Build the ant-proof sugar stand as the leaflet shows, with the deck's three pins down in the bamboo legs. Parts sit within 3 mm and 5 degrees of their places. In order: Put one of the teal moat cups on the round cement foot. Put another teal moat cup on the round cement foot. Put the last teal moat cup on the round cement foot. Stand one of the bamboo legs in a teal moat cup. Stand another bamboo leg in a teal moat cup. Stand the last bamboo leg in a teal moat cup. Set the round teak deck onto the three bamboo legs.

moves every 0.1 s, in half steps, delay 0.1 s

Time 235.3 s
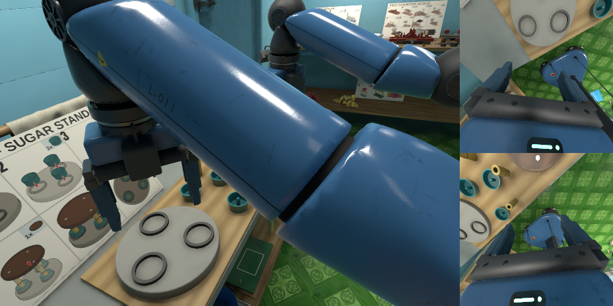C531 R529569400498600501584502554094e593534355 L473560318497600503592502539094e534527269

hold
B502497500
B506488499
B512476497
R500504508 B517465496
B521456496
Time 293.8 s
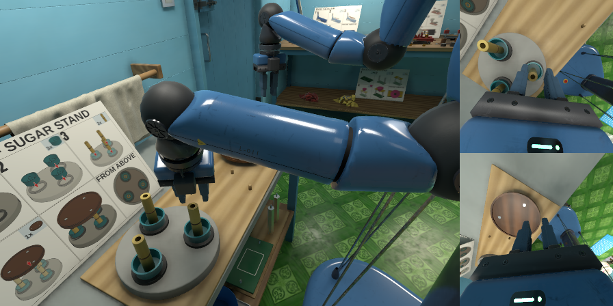C531 R530575463497600495598504517024e592534416 L479585355496594534600504500034e556536307

R493514504496534501500 L516492535500526508500
R493514504494534498500 L516496535500528506500
R495512505494534498500 L516498535500528506500
R495514505494536498500 L516498535500526508500
R493514504492536498500 L516500535500526508500
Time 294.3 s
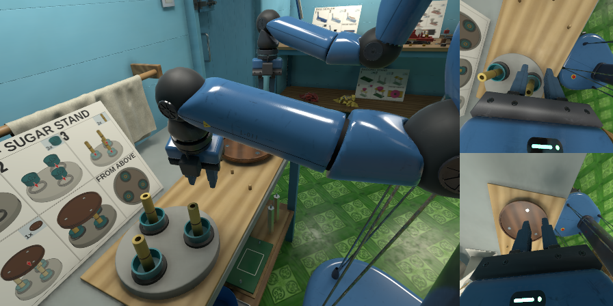C531 R528578465495600492599504487024e591533418 L483584364498594534597511477034e555536308

R493514504492534498500 L516502535500526508500
R494514507494534498500 L518504536500526508500
R495514505494534498500 L518504536500528506500
R495514505494534498500 L516504535500528506500
R495514505493534496500 L516506535500526508500
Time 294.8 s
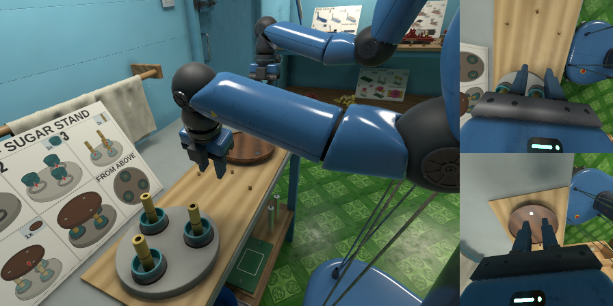C531 R526583466494599487589500454024e589532420 L487585374500594534586517453034e554536310

R495514505493534496500 L518506536500524508500
R493514504493534496500 L518506536500526506500
R495514505493534496500 L516506535500526506500
R495514505493536496500 L514508533500524508500
R493514504493536496500 L516510533500524508500
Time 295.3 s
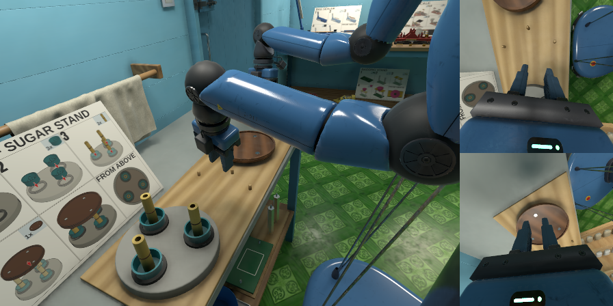C531 R524587468492598482566491425024e587531423 L492587384501594533569524431034e552535313

R493514504493534496500 L516510533502526507500
R495514505493532494500 L516508535502526507500
R495514503493534494500 L516508535500524508500
R493514504493534494500 L516510535500524508500
R495514505491534494500 L516510533502524507500
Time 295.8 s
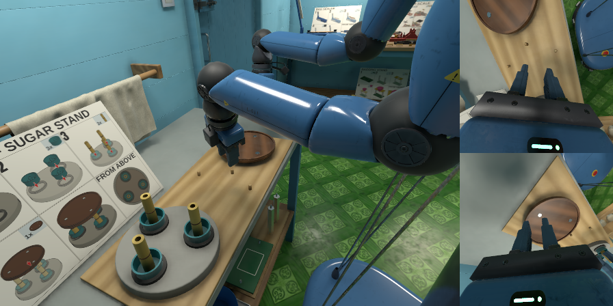C531 R522592469491597478537483409024e585530426 L496590394502594533548528417034e550535317

R495514505491534494500 L516510533502524507500
R495514505493534494500 L516512533500524508500
R493514502491534494500 L514512533500524508500
R495516503491532494500 L514512535502524507500
R495516505492532492500 L514514533502522507500
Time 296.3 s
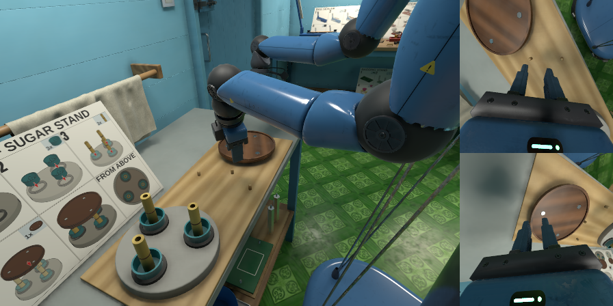C531 R521596470489596473508474404024e583528429 L500593403503594533528531409034e549534321

R493514502492534492500 L514514533502522509500
R493514502492534492500 L514514533500522508500
R495514503492532492500 L514516533500522508500
R495514503492530492500 L514518535502524507500
R496518501493524494500 L514522535502524507500
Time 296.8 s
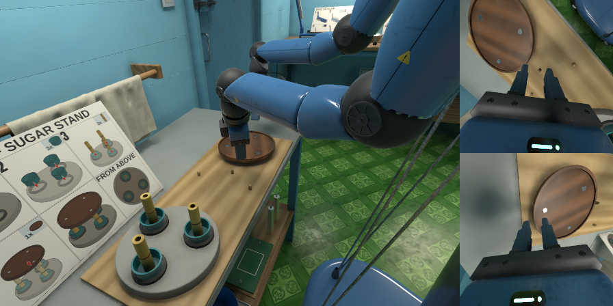C531 R519600471488594469475467409024e580526432 L504598412503594533505533406034e547532327

R497520497497512497500 L514524533502520507500
R497516497 L512526526500516506500
R497510497 L506520516
R499506498 L502512507502502501500
L499504502
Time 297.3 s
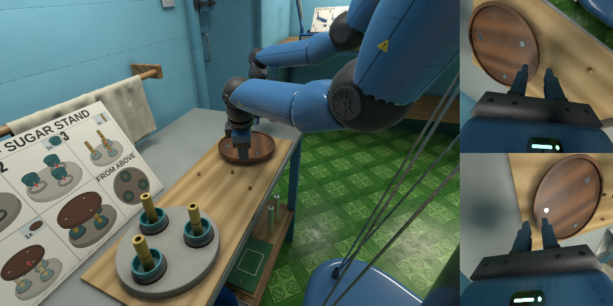C531 R518604470488594468467466412024e578525434 L506604419504594534489534406034e545530333

hold
hold
R501508496 L499508502500500500490
R500520494 L500518506
R498528493 L501528511
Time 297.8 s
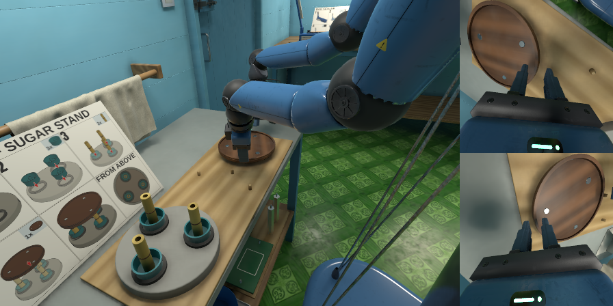C531 R518607469488594468467466412024e578525434 L506607420504594534489535407026e544529334

R496530493 L501530511
R498522493 L500520506
R499510498 L501510502
hold
hold
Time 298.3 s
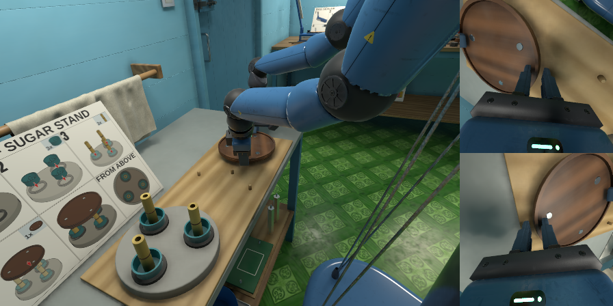C531 R518612468488594468467466412024e576523435 L506612422504594534489535407024e543528338

L500500500
hold
hold
R500500500500500500476 L500498500500500500476
hold
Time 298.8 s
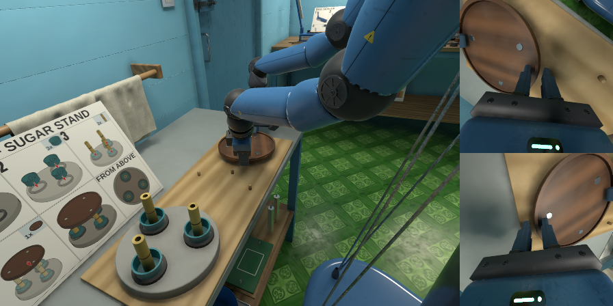C531 R518612468488594468467466412024e576524435 L506612422504594534489535407024e543528338

hold
hold
hold
hold
R501498498
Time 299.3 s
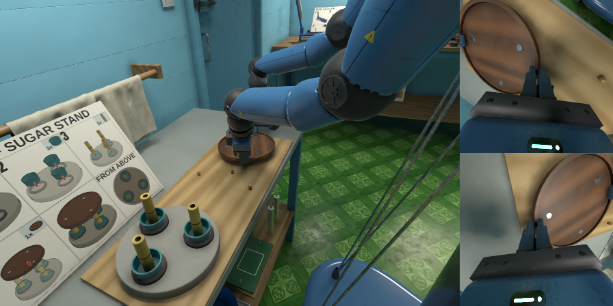C531 R518612468488594468467466412008e576524435 L506612422504594534488534407008e543528338

R501486498 L498488499
R501472496 L497472497
R498452485498504499500 L489452487500502500500
R494440467498510499500 L478438472500508500500
R489438448500514500500 L464438454502512501500
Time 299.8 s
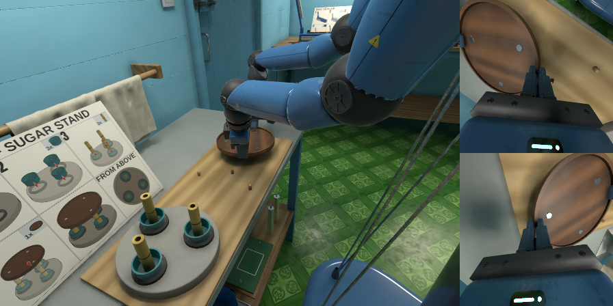C531 R517604466487594469465466413008e579526432 L505604420505594533486533407008e543529336

R483444430500518500500 L453446440502514499500
R479454420498520499500 L447454433501516498500
R476462417496520501500 L446460430500516500500
R476466415498518501500 L444466430502516501500
R475470413498518499500 L444470430502518501500
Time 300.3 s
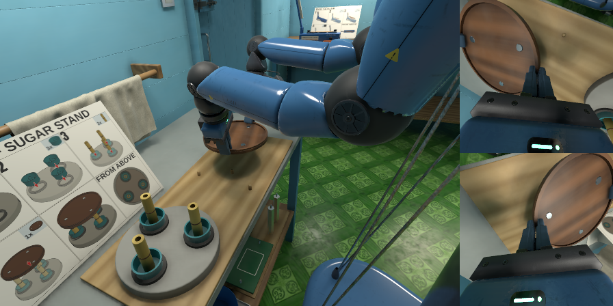C531 R511590443481594473448467421008e589533415 L490590401512594532468534412008e541531326

R476474409498520499500 L444472428500516500500
R474474409498518501500 L444476428500516500500
R472478408498518501500 L444478428500516500500
R472480408498518501500 L444480430500516500500
R472482408498518501500 L444482430500516500500
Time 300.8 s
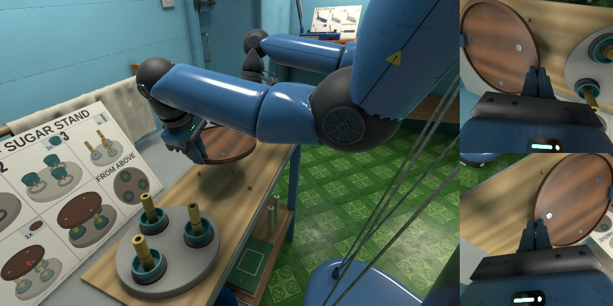C531 R505584421477594476436467431008e593535408 L477584382517594529454534418008e535530323

R472484408498518499500 L446484430502516501500
R472486408498518499500 L445484432501516502500
R470486408498518501500 L445486432499516502500
R470488408498516501500 L447488433500516500500
R470490410498516499500 L447488433500516500500
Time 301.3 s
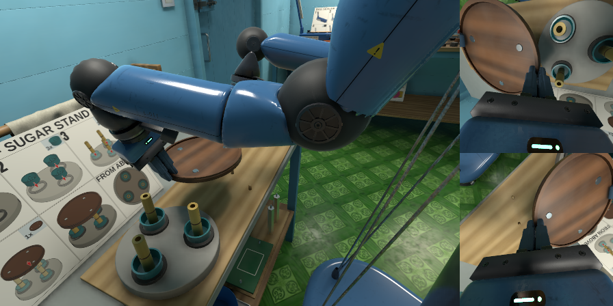C531 R497580396472594481424467444007e593535403 L463580363522594526439534428008e525527320

R468490409498516499500 L447490433502516501500
R470492408498516501500 L449492435502516501500
R470494408498518501500 L449492435499516502500
R470496410498516499500 L451494436499516502500
R472500416498514499500 L455498441500514500500
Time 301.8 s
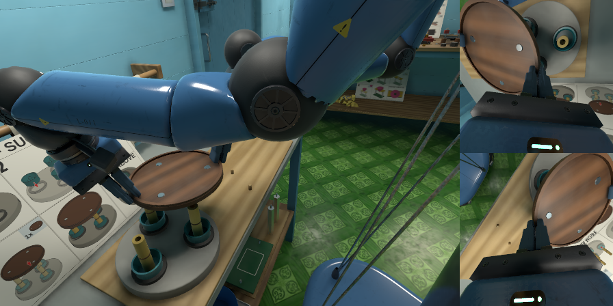C531 R489578370469594486415466459007e585533397 L449578344527594522428534440008e513521316

R476504426498512499500 L462502449500512500500
R482510444498508499500 L469508459499508502500
R487516462 L478514472
R495516480500500500500 L489512485
R500512494 L497508497
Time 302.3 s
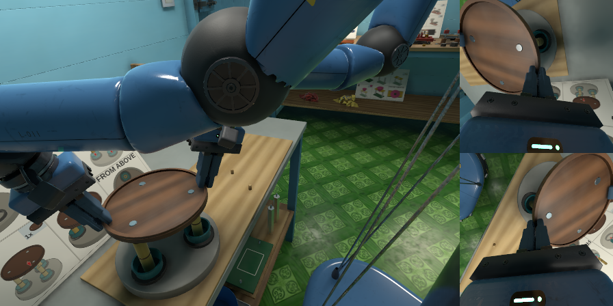C531 R483580355468594488412466467007e577530390 L441581333529594519423534447007e503514312

hold
hold
hold
hold
R502502501502498501500 L498500501504498501500
R501502502507498504500 L497500503508498502500
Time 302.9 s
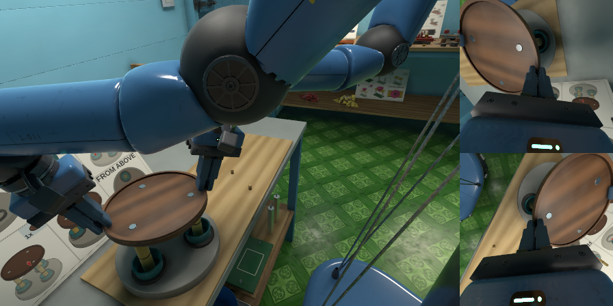C531 R483581354468594488412466467007e576529390 L441581332528594519422534447007e503514312

R501504502507498504500 L499502504509498504500
R502508501 L499504502
R502512501502498501500 L500508500
R502512501 L499510502
R502512501 L499510502
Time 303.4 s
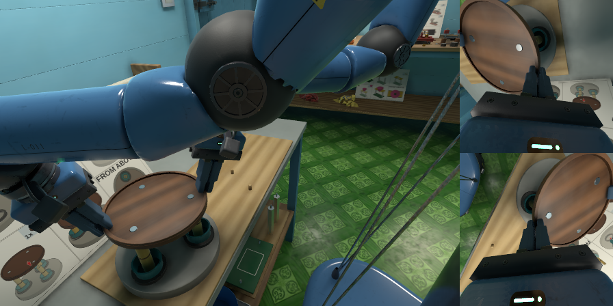C531 R483583355466594492413465465007e577530389 L441583333526594524422535448007e504515311

R502512501 L499508502
R502512501 L499508502
R502512501 L499508502
R502512501 L500508500
R502510501 L500506500
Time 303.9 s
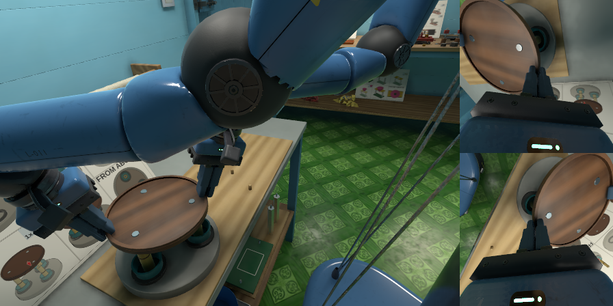C531 R482586355466594492413465465007e577530389 L440586333526594524422535448007e503514311

hold
hold
hold
R500500500500500500500
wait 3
R500500500
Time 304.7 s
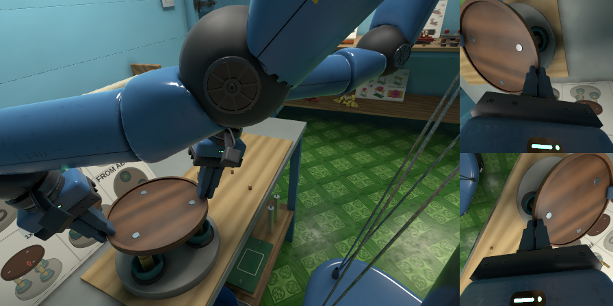C531 R482587355466594492413465465007e577530389 L440587333526594524422535448007e503514311

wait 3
R500500500500500500517 L499502502501498498517
R502502501
R502504501501498498500
hold
L500500500
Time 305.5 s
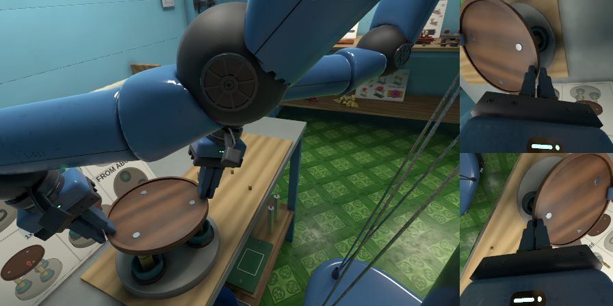C531 R483587355466594492413465465007e577529389 L440587333526594524422535448018e502513311

hold
hold
hold
hold
hold
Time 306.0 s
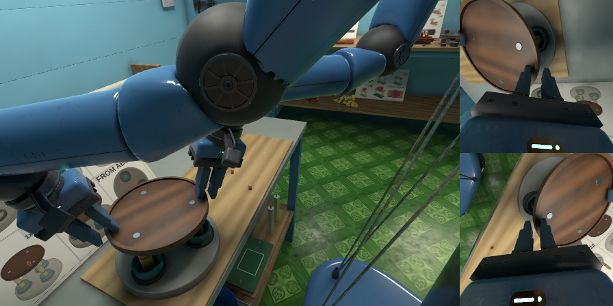C531 R483587355467594492413466465024e577529389 L440587333526593524423535447024e502513311

R502496501 L500498500
R506488502 L499490498
R512478501499500502500 L495480495499500502500
R524468502498500506500 L489470485500500506500
R541462502498500508500 L484462475502500509500
